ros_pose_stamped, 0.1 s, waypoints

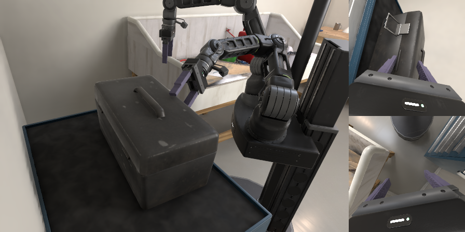R 549 -199 108, 0 0 -100, 0 100 0, 110. L 390 364 160, 27 88 -38, 34 28 90, 67. Camera 303 996 498, 13 -84 -52, -98 -19 7
right_pose: {position: {x: 0.5485, y: -0.1990, z: 0.1077}, orientation: {x: 0.000, y: -1.000, z: -0.001, w: 0.000}}
right_gripper: {position: 0.1100}
left_pose: {position: {x: 0.3902, y: 0.3643, z: 0.1600}, orientation: {x: 0.224, y: 0.800, z: 0.556, w: 0.014}}
left_gripper: {position: 0.0672}

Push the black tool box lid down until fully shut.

right_pose: {position: {x: 0.5490, y: -0.1984, z: 0.1073}, orientation: {x: 0.000, y: -1.000, z: 0.000, w: 0.000}}
left_pose: {position: {x: 0.3911, y: 0.3644, z: 0.1567}, orientation: {x: 0.225, y: 0.801, z: 0.555, w: 0.014}}
left_gripper: {position: 0.0677}
